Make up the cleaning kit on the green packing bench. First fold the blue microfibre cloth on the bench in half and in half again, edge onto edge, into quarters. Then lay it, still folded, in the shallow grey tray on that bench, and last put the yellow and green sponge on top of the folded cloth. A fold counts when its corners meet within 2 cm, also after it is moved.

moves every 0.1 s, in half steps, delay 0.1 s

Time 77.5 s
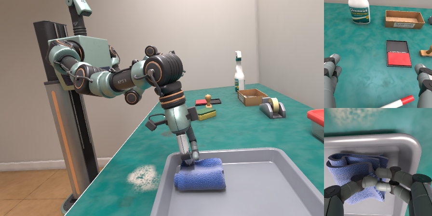C512 R512558369517598490516507598000t500490629i512505631m488504630e441504427 L528520584573567489485500401126t500575645i512426647m488426647e444548597

Ri500514501m500514501
Rt500495500i500507500
Rm500503500
hold
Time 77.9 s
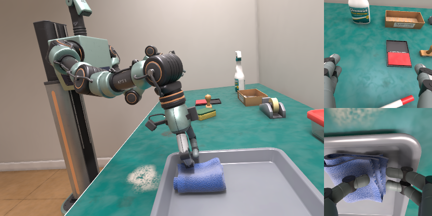C512 R512558369517598490516507598025t500478630i512521631m488520631e441504427 L528520584573567489485500401126t500575645i512426647m488426647e444548597

hold
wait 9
R497494505
R499488511502500501500
R500482515
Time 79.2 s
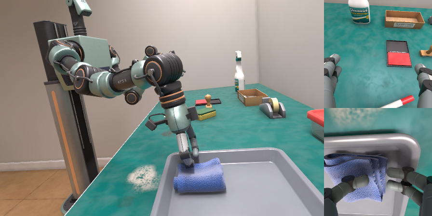C512 R512558370517598490516507598027t500478629i512521630m488521631e441504427 L528520584573567489485500401126t500575645i512426647m488426647e444548597

R501472516503498503500
R497468512
R496460505498500504500
R493462497495502502500
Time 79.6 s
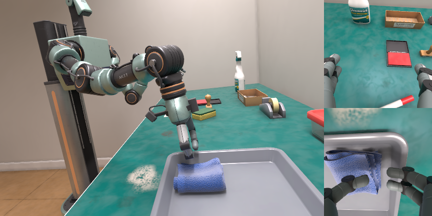C512 R512553372516598492515506599027t500478629i512521630m488521631e442503427 L528520584573567489485500401126t500575645i512426647m488426647e444548597

R494462493
R495472496496500500500
hold
R497494501
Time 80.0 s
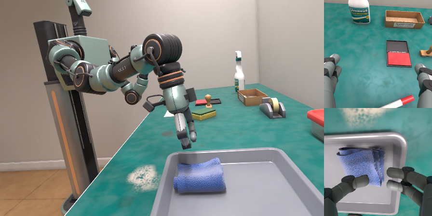C512 R511546370515598489516509598027t500478629i512521630m488521631e441502426 L528520584573567489485500401126t500575645i512426647m488426647e444548597

hold
hold
R495506497499500502500t500493501i500507501m500507500
R491516491497500505500
R490524489497500507500t500495500i500505500
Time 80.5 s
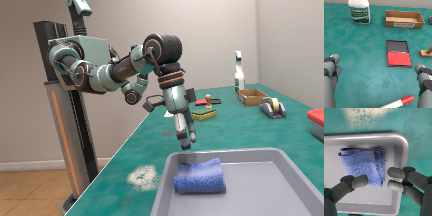C512 R511548370514598488516510598033t500474630i512524631m488524631e442502426 L528520584573567489485500401126t500575645i512426647m488426647e444548597

R489526486495502506500
R490528489496502505500
R493528492496500505500
R495528496
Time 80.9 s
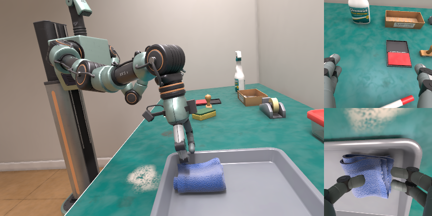C512 R509554367509599486516513598040t500471629i512527631m488528631e443501427 L528520584573567489485500401126t500575645i512426647m488426647e444548597

R497526501
R497520501
R497514501
R497506501
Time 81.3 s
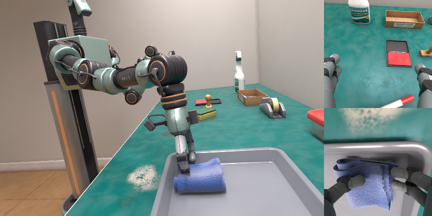C512 R509559366508598485516514598040t500471629i512528631m488528631e444500428 L528520584573567489485500401126t500575645i512426647m488426647e444548597

hold
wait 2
Rt500507500i500495500m500495500
hold
Ri500495500m500495500
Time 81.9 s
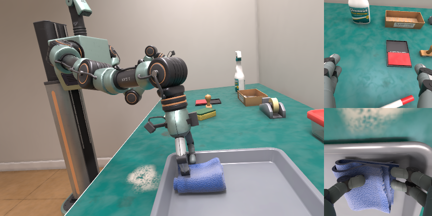C512 R509560366508598485516514598037t500473629i512527631m488527631e445500428 L528520584573567489485500401126t500575645i512426647m488426647e444548597

Ri500495500m500495500
Ri500495500m500495500
Rt500501500i500495500m500495500
Rt500503500i500495500m500495500
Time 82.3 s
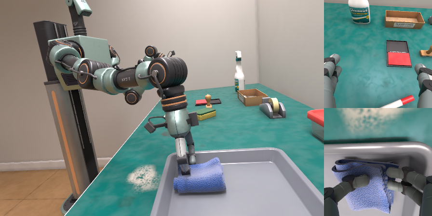C512 R509560366508598485516514598025t500478630i512520630m488521631e445500428 L528520584573567489485500401126t500575645i512426647m488426647e444548597

Rt500503500i500495500m500495500
Rt500504500i500495500m500495500
Rt500504500i500495500m500495500
Rt500504500i500495500m500495500
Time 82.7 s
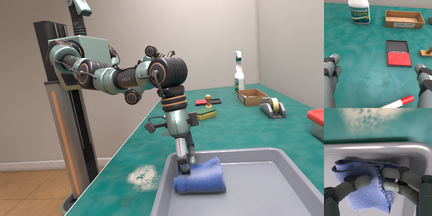C512 R509560366508598485516514598016t500481630i512514631m488515631e445500428 L528520584573567489485500401126t500575645i512426647m488426647e444548597

Rt500504500i500495500m500495500
Rt500504500i500495500m500495500
Rt500505500i500495500m500495500
Rt500505500i500495500m500494500
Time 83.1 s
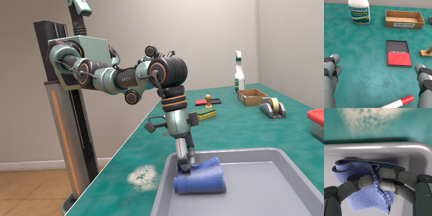C512 R509560366508598485516514598006t500486630i512509631m488509631e445500428 L528520584573567489485500401126t500575645i512426647m488426647e444548597

Rt500505500i500495500m500494500
Rt500503499i500494499m500494499
Rt500502498i500498499m500498499
Rt500506496i500496497m500496497
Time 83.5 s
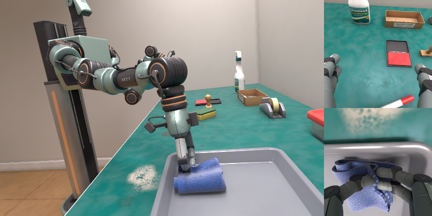C512 R509560366508598485516514598000t500489631i512506632m488505631e445500428 L528520584573567489485500401126t500575645i512426647m488426647e444548597

Rt500509495i500494496m500494496
Rt500510494i500492495m500493495
hold
Rm500493496
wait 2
R498484504496502498500
R500472504492502498500
R498466504489500499500
R498468504491500500500
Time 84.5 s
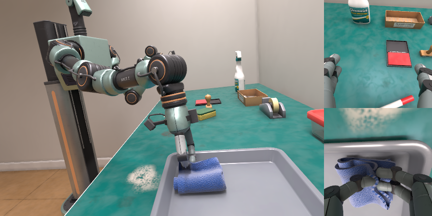C512 R509557366509598482517516597000t500489631i512505631m488504631e443503428 L528520584573567489485500401126t500575645i512426647m488426647e444548597

R498476504
hold
hold
R498498504498500499500
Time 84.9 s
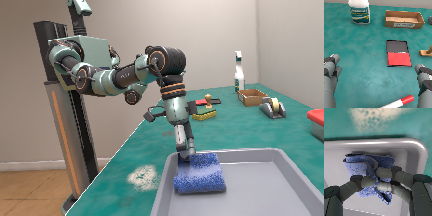C512 R509553366508597478517520597000t500489631i512505631m488504631e442505428 L528520584573567489485500401126t500575645i512426647m488426647e444548597

hold
hold
hold
R500498509498500499500
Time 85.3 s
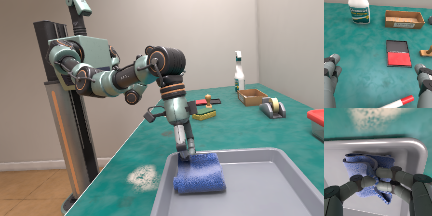C512 R509553366509597478517521596000t500489631i512505631m488504631e441505428 L528520584573567489485500401126t500575645i512426647m488426647e444548597

R503500517497500497500
R503506521503498495500
R502510519510498493500
R500512513517498492500
